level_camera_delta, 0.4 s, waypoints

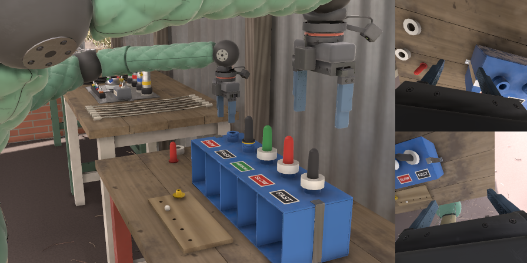R 205 211 794, 0 100 0, 37 0 -93, 110. L 86 417 1534, 0 100 0, 39 0 -92, 72. Base. Camera 611, -1 29 96, 100 2 0

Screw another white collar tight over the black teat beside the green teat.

R500500501500500500500 L472586620500499500500 B500500500
